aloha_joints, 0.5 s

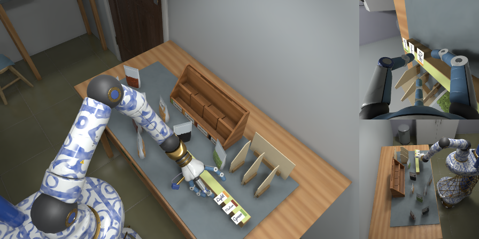R joints -26 56 -28 113 -64 34 9, 498 -176 95, 11 -79 -61, 54 56 -63, 70, tips 0 -21 146, 32 19 147, -61 35 147. Torso joints 565. Base. Camera 134 -408 1078, 41 45 -79, 74 -67 0
[-0.462, 0.975, -0.485, 1.968, -1.119, 0.589, 0.163, 0.49, 0.000, -0.021, 0.146, 0.032, 0.019, 0.147, -0.061, 0.035, 0.147, 0.565, 0.000, 0.000, 0.000]

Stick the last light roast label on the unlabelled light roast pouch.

[-0.447, 1.079, -0.529, 1.925, -1.207, 0.587, 0.124, 0.49, 0.000, -0.021, 0.146, 0.032, 0.019, 0.147, -0.061, 0.035, 0.147, 0.565, 0.000, 0.000, 0.000]
